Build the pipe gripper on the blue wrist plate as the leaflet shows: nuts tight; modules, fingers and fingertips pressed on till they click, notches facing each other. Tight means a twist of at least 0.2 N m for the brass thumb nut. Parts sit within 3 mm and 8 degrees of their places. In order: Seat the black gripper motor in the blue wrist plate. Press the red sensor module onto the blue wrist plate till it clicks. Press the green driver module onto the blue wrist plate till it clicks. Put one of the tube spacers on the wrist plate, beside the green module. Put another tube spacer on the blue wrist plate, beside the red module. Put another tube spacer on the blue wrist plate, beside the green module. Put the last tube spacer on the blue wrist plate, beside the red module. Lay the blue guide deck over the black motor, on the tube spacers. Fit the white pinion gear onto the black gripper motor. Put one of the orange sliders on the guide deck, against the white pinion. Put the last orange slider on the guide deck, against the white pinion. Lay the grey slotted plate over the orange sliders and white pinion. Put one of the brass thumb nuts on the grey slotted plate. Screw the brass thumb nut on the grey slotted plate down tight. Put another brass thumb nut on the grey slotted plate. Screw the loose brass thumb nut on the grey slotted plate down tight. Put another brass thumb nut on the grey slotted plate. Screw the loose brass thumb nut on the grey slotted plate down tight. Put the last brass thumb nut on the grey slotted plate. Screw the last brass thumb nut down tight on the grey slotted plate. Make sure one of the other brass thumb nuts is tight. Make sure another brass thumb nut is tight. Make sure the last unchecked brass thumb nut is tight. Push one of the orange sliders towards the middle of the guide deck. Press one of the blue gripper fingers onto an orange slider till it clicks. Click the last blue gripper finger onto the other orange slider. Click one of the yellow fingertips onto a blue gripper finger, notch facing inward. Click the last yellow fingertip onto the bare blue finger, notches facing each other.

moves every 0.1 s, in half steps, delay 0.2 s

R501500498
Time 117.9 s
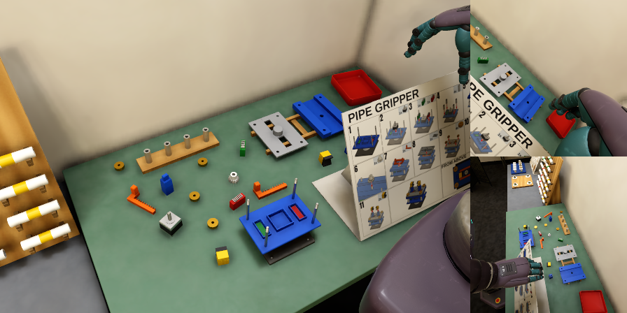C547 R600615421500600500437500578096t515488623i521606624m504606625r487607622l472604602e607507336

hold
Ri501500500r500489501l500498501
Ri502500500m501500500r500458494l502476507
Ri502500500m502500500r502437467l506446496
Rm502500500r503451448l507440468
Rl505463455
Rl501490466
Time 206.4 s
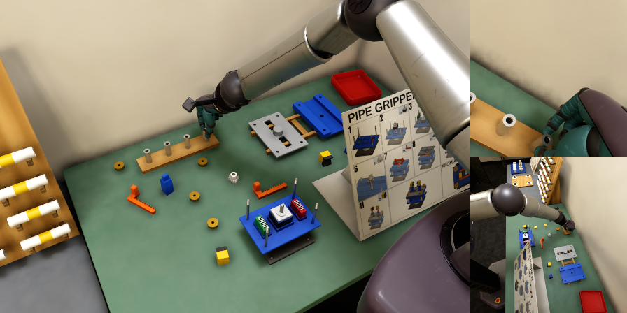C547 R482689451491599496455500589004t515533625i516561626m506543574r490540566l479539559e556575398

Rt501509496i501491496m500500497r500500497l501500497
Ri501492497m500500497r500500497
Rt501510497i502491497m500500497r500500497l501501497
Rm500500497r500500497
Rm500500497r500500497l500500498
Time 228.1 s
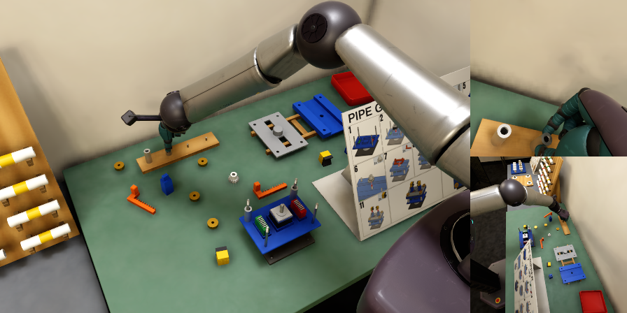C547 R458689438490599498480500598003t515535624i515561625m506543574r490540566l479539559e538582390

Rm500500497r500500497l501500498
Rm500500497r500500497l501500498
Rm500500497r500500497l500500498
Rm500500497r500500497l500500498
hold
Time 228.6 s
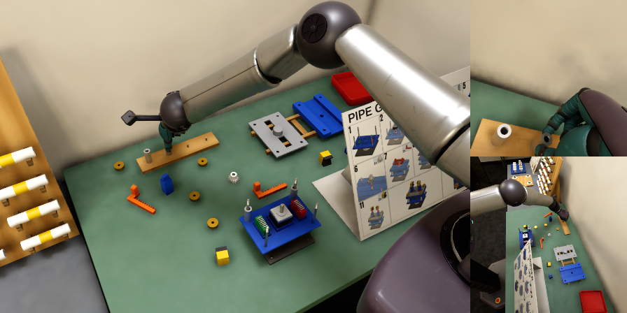C547 R458689438490599498480500598002t515535624i516561625m506544569r490540561l480539555e538582390

R503496499m500500497r500501498l500501498
R503486499
R503472497m500500497r499501498
R512452488501496498500
R523438473501492498500m500501498r499501499l500501499
R543428449500486500500
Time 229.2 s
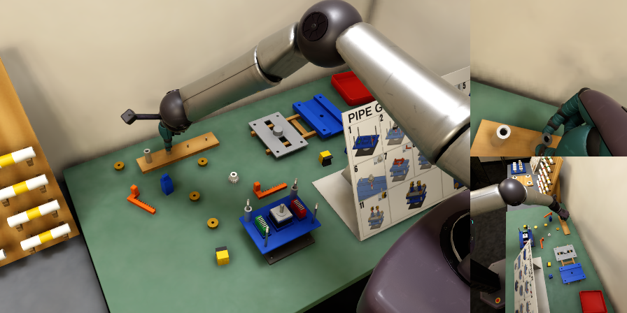C547 R458687438490599498481500598002t515535624i516561625m506544564r490541557l479540552e538581390

R559426426500482500500e556394501
R575426411500478500500r500502499l500501499
R582426401498478499500
R583428397498476499500
R586432396498476499500
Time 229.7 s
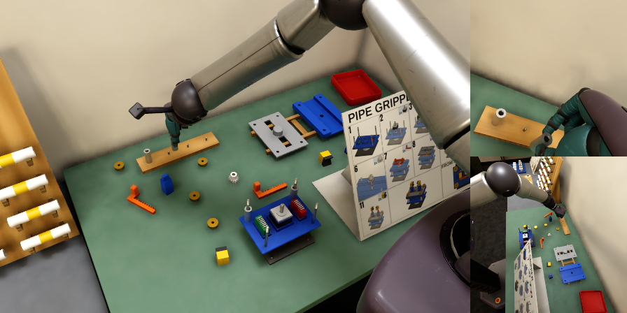C547 R466674428490599498472499596003t515535624i516561625m506545562r490542556l478541551e546563390

R587438394498476499500e569408474
R588444392498478499500e569418474
R589454389498478499500e569428474
R592462388498476499500e564436474
R593472386498476499500e563448478
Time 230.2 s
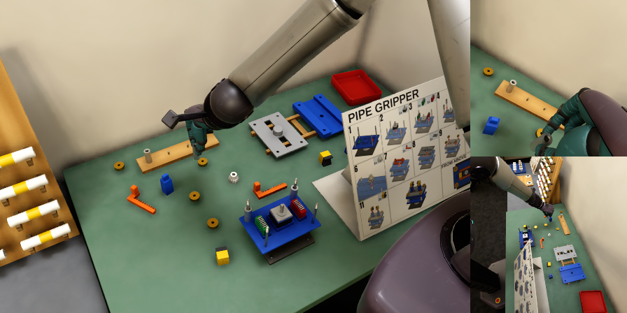C547 R482661408490599496457499590003t515535624i516561625m506545562r490543556l478542550e559543386

R593482386498476499500e558460482
R594492384500476500500e554474491
R594500384500476500500e549486498
R593504386500476500500e544496504
R589508389498478499500e537506510
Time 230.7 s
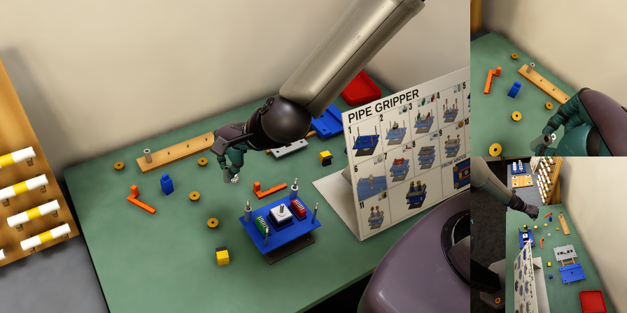C547 R500656386492599495443500583003t515535624i516561625m506545562r490543556l478542550e572533382

R575514406498482499500
R556518429497486501500
R532514457
hold
R509502491500498500500
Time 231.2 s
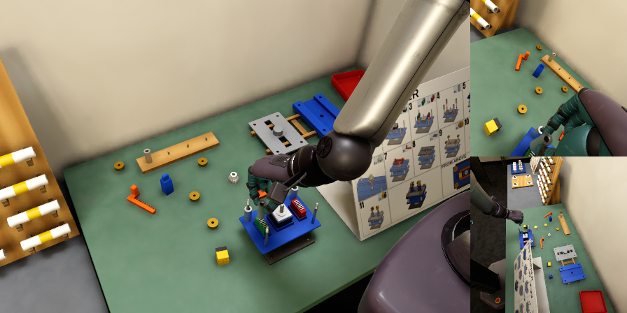C547 R516658366493600493432500574003t515535624i516561625m506545562r490543556l478542550e578534384

hold
hold
R501500498
hold
R503506499
R504512500
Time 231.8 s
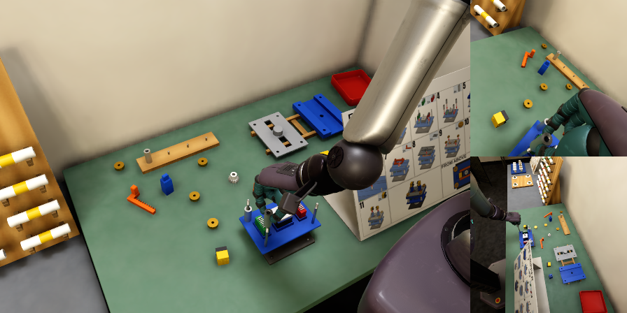C547 R518659363492599493431500572003t515535624i516561625m506545562r490543556l478542550e579536386

R504518500
R504522500
R503534499
R503548499
R503560499e481584548
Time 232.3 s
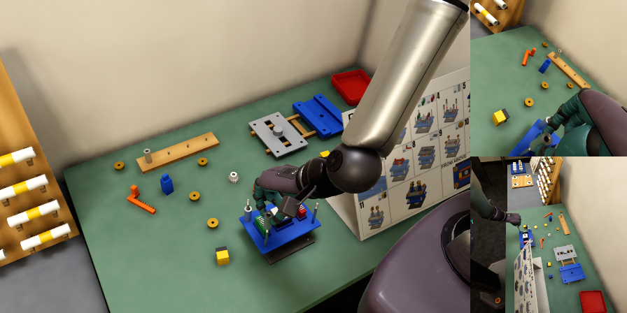C547 R518661363492599493431500572003t515535624i516561625m506545562r490543556l478542550e578539388

R503566497e481590548
R503568497e481592542
R503566497e483584534
R503550499
R501532498
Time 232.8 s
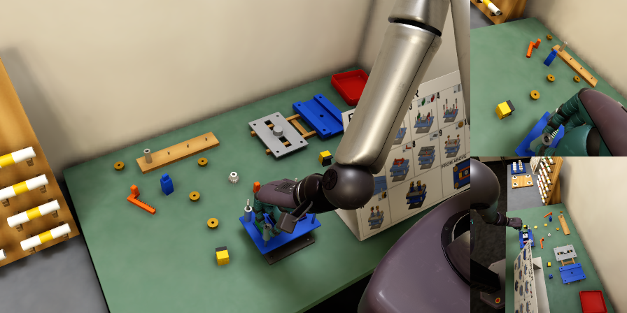C547 R518672363493599493431500572003t515535624i516561625m506545562r490543556l478542550e574554396

R501516498
hold
hold
hold
Rt500506498i501495499
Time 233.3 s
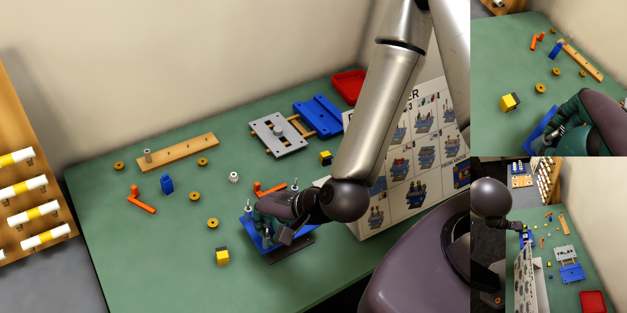C547 R518679363492599493431500572003t515535624i516561625m506545562r490543556l478542550e572562399

Rt500502500i500498500
Rt500499500i500501500
Rt500497500i500503500
Rt500496500i500504500
hold
Rt500496500i499500500m500499504r500498504l500498503
Rt500497500i500499500m500499506r500499503l500499503
R500496500i500499500m500499508r500498507l501498506
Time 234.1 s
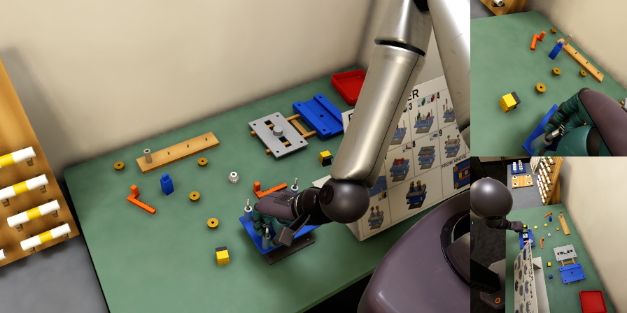C547 R518680363492599493431500572009t515531625i515566625m506545563r490543556l478542550e572563399

R503482499i500501500r500500504l501499503
R503466499t500499500m500500505r500500504
R503454499m500500502r500500502l500500502
R499446502t500496500i500502500m500500502r500500502
R489430510i500502500m500501502e521412459
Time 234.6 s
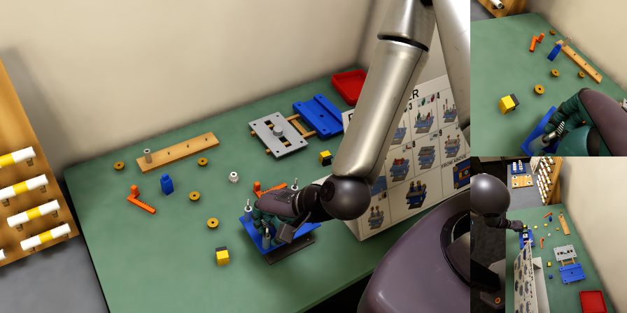C547 R518677363492599493431500572011t515528624i515566625m507543572r490541563l478540556e572560399

R476420524r500499501l501500502e525394445
R450428548r500499501e515402443
R427450570e497428453
R406480587r500500501e477468474
R398502597
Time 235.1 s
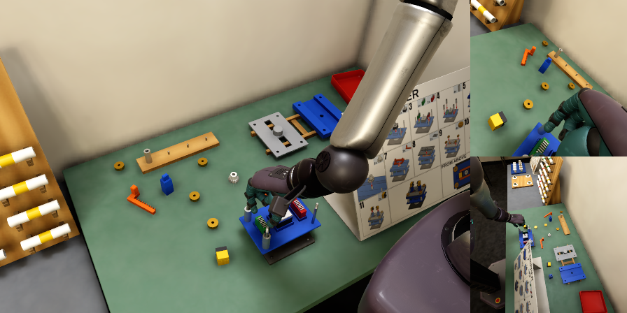C547 R514664368493599493431500573017t515525624i515569625m507544574r490540565l479539559e576543391

R397516598
R396522600
R399524599e437532505
R399524599e433536503
R398524601e426538498
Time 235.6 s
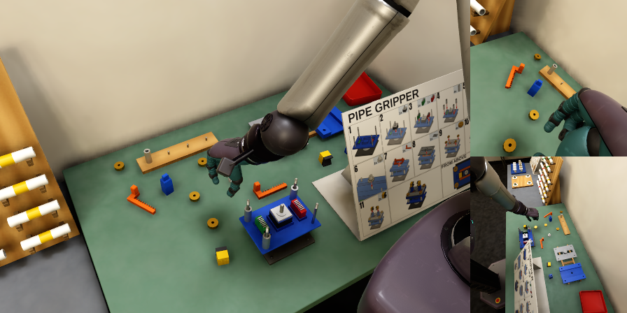C547 R493665387493599492431501572017t515525624i515569625m507544574r490541566l479539559e568541387

R396524600e415538488
R396524600502498501500e402538478
R399524597e391536464
R415518582e395532455
R431512566e403526448
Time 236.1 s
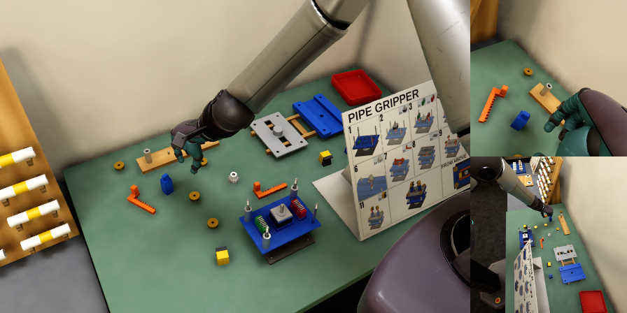C547 R473671407493599492431501572017t515525624i515569625m507544574r490541566l479539559e553548386

R444508552e432528465
R451506546
R444510552
R431514570
R426522577
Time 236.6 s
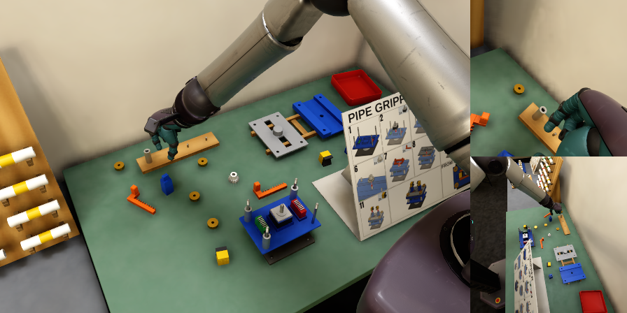C547 R459674419493600493430500572017t515525624i515569625m507544574r490541566l479539559e536554379

R437530566
R460532546
R480522524
hold
hold
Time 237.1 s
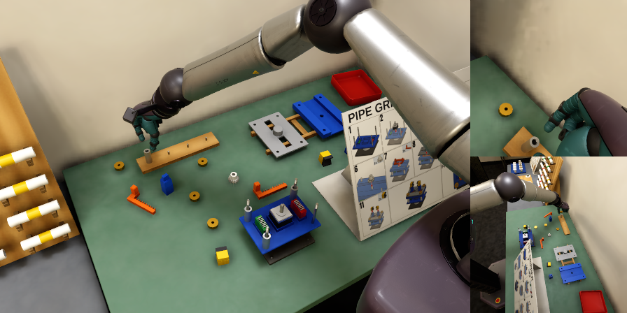C547 R447679431493599492430501572017t515525624i515569625m507544574r490541566l479539559e540575390

hold
hold
R501514498
R502526496t500501500i500499500
R500538496t501506499i501495499m500500499r500500499l500500499
R500540496t501501500i500499500m499500500r500499500l500499500
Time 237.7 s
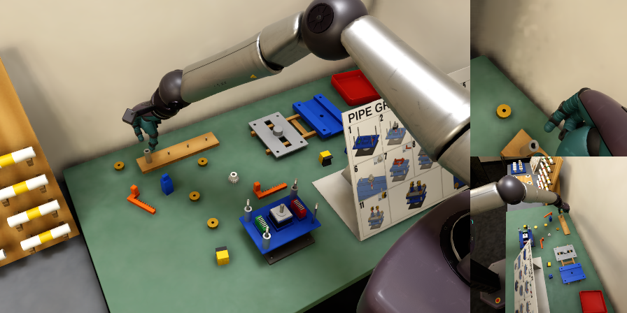C547 R446681432493599493430500572017t515525624i515569625m507544574r490541566l479539559e539578391

R500534496t500504499i500496499m500500499r500500499
R500528496499500502500t500499500i499502500m500500501r500500501l500500501
R501516498t500503499i500497499m500499500r500500499l500501500
Rt501507499i501494499m500500497r500500497l501500498
Rm500500497l501500497
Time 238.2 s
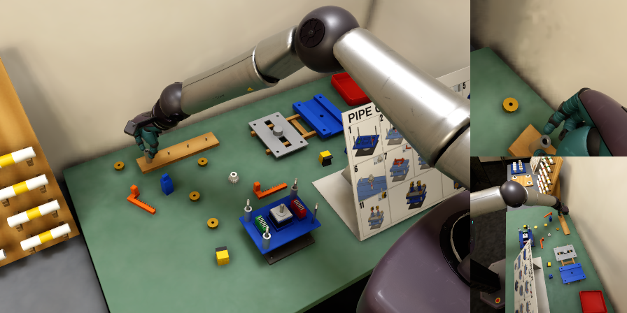C547 R446688431493599493430500572012t515528624i515566625m506544574r490540566l479539560e538584390

Rt499500501i499500501m500500501r500500502l500500501
Rt499496501i499504501r500500503l500500502
Rt500501500i500499500m500500501r500500501l500500501
Rt501507498i501493498m500500497r500500497l501500497
Rt500503500i500497500m500500501r500500501l501500500
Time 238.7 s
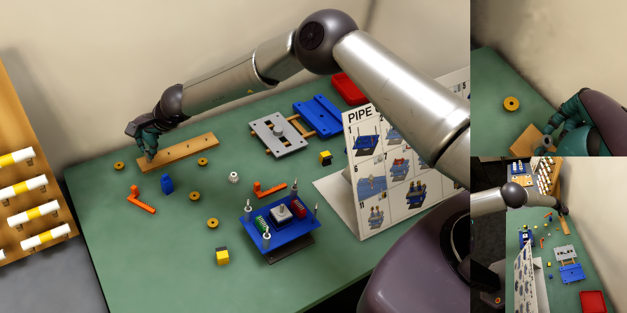C547 R446689431492599492430500572008t515531624i515564625m506543574r490540566l479539560e537585390

Rt499498501i499503501r500500502l500500501
Rt500502500i500499500m500500501r500500501l500500501
Rt501508498i501493498m500500497r500500497l500500498
Ri501492498
Rm500500497r500500497l501500497
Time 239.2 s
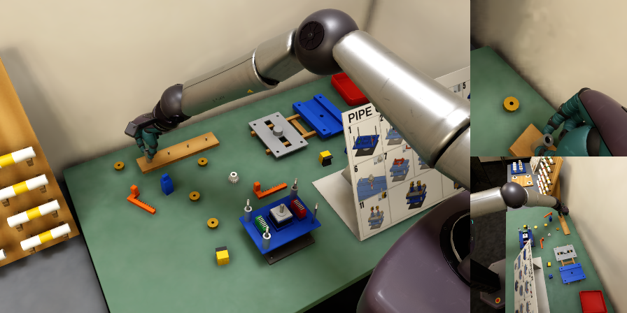C547 R446689431492599492430500572004t515533624i516562625m506543573r490540566l479539559e537585390

Rt500506498m500500497r500500497
Rt500507498m500500497r500500497l501501498
Rm500500497r500500497l500500498
Rm500500497r500500497l500500498
hold
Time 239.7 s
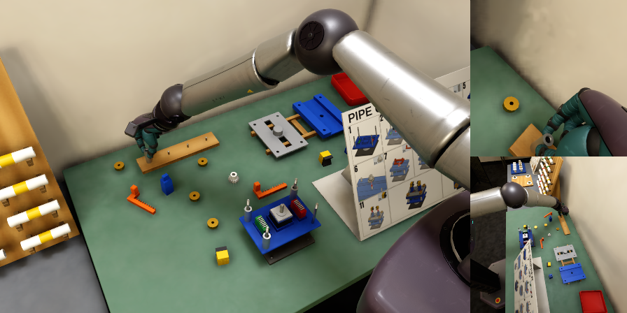C547 R446689431492599492430500572002t515535624i516561625m507543568r490540561l479540555e537585390

R503496499i501493498m500500497r500501498l500501498
R503486497
R506472496
R518454488500508500500m500501499r499501499l500501499e494434484
R536444479500516500500e483402468
R559442465500526500500e465370441
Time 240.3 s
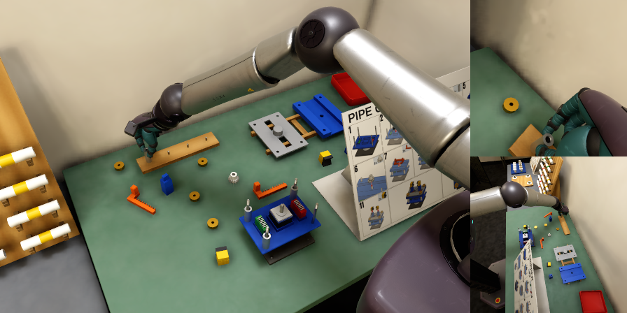C547 R446687431492599492430500572002t515535624i516560625m507543564r491540557l479540552e538583390

R581450455501532498500t501507498m500501499r500502499l500501499e451364413
R599454450501538498500e454372403
R607456447500540500500e482390424
R610454444500542500500e515404452
R617454439500544500500e532410464
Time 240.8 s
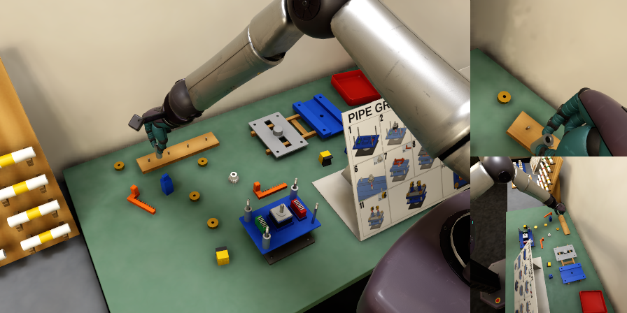C547 R456678425491599494442500582003t515535624i516560625m507545563r490543556l478542551e531560378

R622456434500546500500e535414465
R628456430500548500500
R629458428500548500500
R630462429498548499500
R629466426498548499500
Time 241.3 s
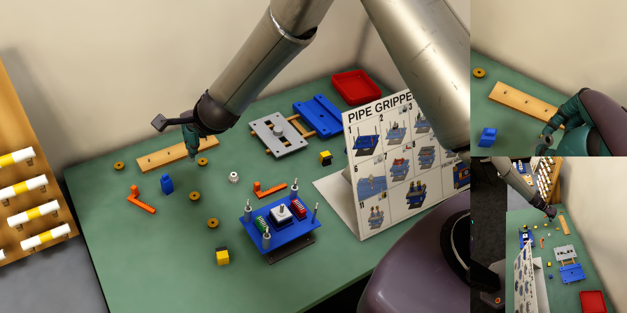C547 R479669413489599497470499595003t515535624i516560625m507545562r490543556l478542551e536542369

R631470427499548497500
R632474425499548497500
R631478427499548497500
R632480425501548498500
R632484425501548498500
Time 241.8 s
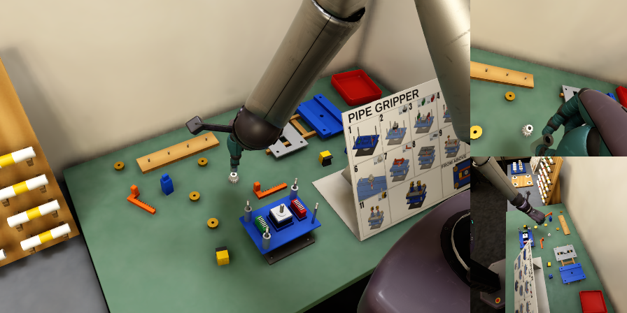C547 R504662400489599500502500600003t515535624i516560625m507545562r490543556l478542551e543529362

R634486426499548497500
R631488427498548499500
R626490429498546499500
R606498440498538499500
R579506456501528498500
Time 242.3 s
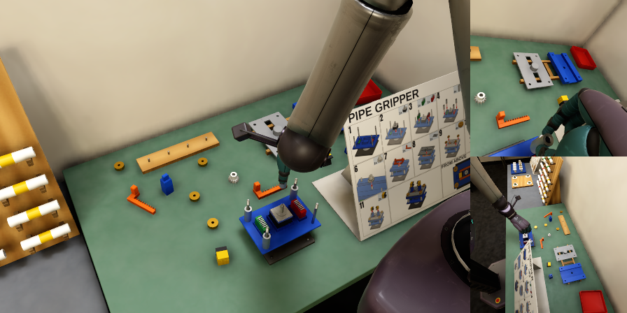C547 R529658386490599504534500594003t515535624i516560625m507545562r490543556l478542551e548522355

R547510473501518498500
hold
Rt502507498i501494498
R505500498498500499500
hold
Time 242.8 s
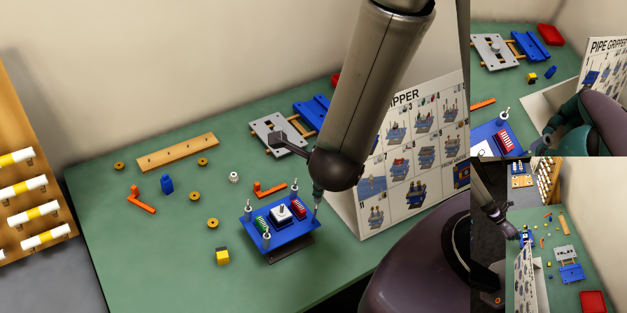C547 R544659377491599506552499586003t515535624i516560625m507545562r490543556l478542551e548521355

hold
hold
R499504502502500496500
R497510501505500494500
R497516501506500492500
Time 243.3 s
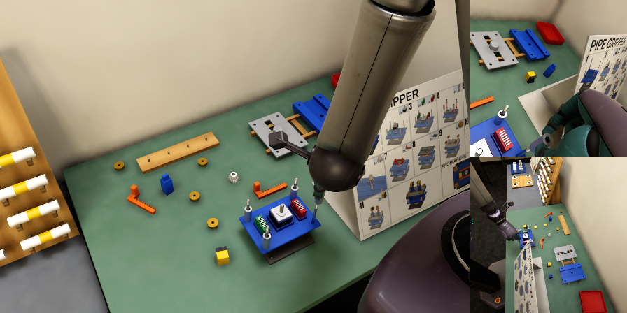C547 R544659377491599505552500586003t516535624i516560625m507545562r490543556l478542551e548521355

R498522499
R501534498
R503550499500500500500
R503560499
R503566499
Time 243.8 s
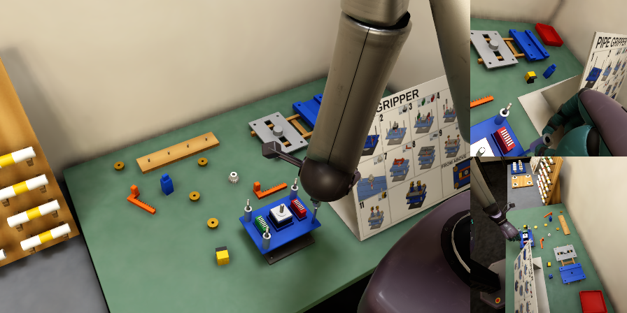C547 R544663377495600508552496585003t516535624i516560625m507545562r490543556l478542551e543526357

R503568499
R503564499
R503550499
R503532499
hold
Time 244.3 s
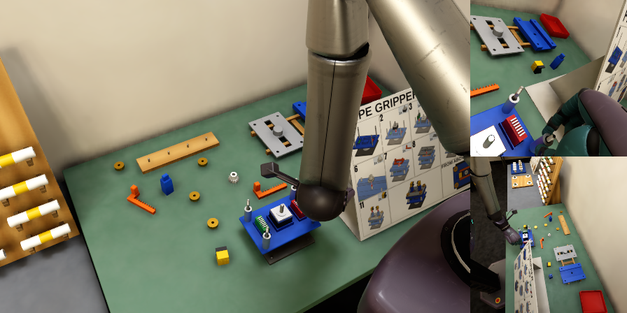C547 R544676377495600508552496585003t516535624i516560625m507545562r490543556l478542551e533539364

R503506499
hold
hold
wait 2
R502500501
hold
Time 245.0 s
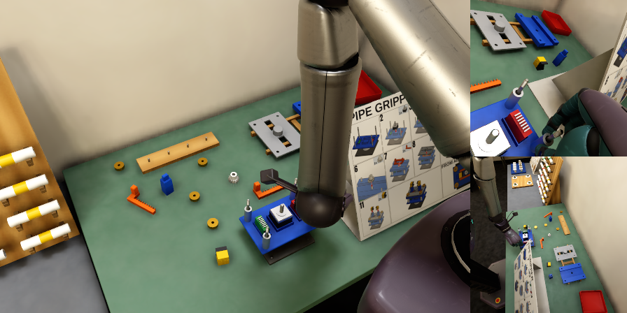C547 R544679377495600508552496585003t516535624i516560625m507545562r490543556l478542551e530544365

hold
Rt500503499i500497499
Rt500501500i500500501
Rt500498500i500502500
Rt500497500i500503500
hold
Rt500497500i500501500m500500501r500500501l500500501
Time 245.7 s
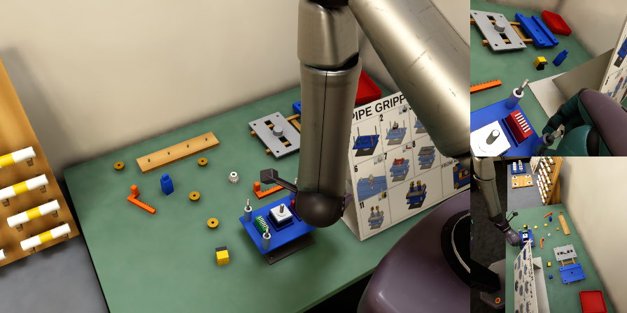C547 R544679377495600508552496585005t516534624i516562625m507545562r490543556l478542551e530544366

Rt500497500i500501500m500499505r500498504l500498504
Rm500499504r500499503l500499503
R503490499t500498500m499499507r500498506l500499504
R503470499i500501500m499500504l500500503
R503448499m500501504r500500504l500500503
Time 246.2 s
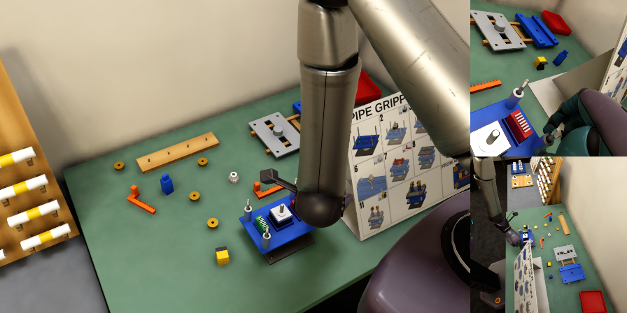C547 R544679378495600508552496585010t515529624i516565625m507544566r490541559l478541554e530544366

R504428500m500500502r500500502
R504416500m500500502r500500502l501500502
R502408501m500500502r500500502l501499503
R503406499m500500502
R503406499m500500502l500499501
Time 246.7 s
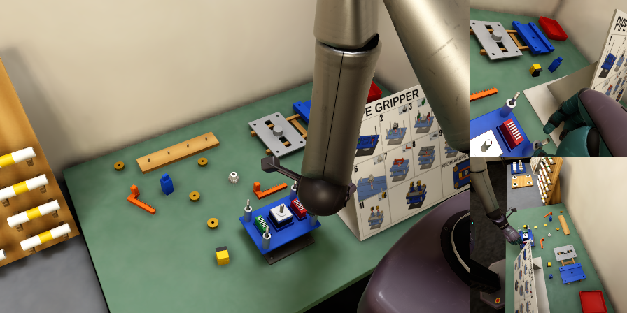C547 R544670378495600508552496585011t515528624i516566625m506544572r490540565l478540558e536533361

R503412499
R504422500
R503442499
R503466499l501500500
hold
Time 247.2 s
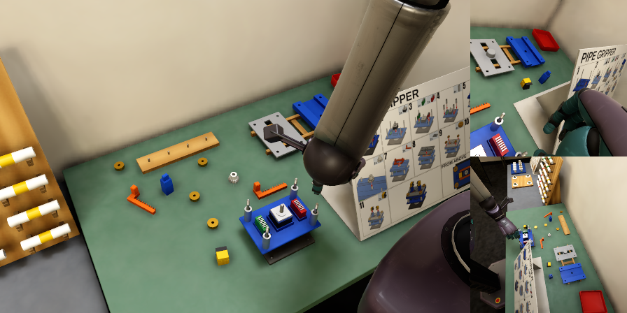C547 R544652378495600508552496585011t515528624i516566625m506544574r490541566l478539560e553516349

hold
R502498501
hold
hold
Rt500497501i499503501m500500501
Rt499483503i499520500m499504513r500499505l500499501
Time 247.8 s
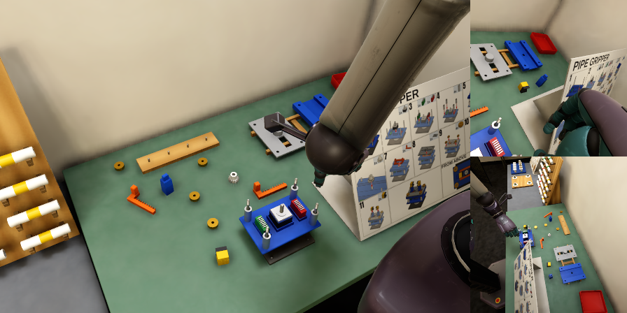C547 R544648377495600508552496586011t515528624i516566625m506544574r490541566l479539560e557513345

Rt500460498i500538495m498524533r498509529l500500515
Rt500447486i501552484m496564537r495543547l497519540
Rt501457482i503541483m498577519r494577535l492561538
Rt498475485i503523488m500556501r497575508l490581509
Rt500490492i505510494m501524494r502546491l492562484
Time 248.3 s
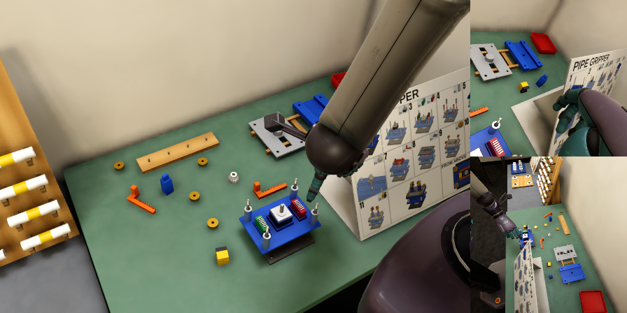C547 R544648378495600508552496586096t515481619i516614616m503587616r486565609l477547592e557513345

Rt500496496m501510495r503516493l498528480
Rr502508496l500509490
R503484499t500507506i501487510m500490509r501491508l504492508
R503460499t500511509m500489509l503492509
R503426499t500510508i500487510m500487509r500488509l502492508
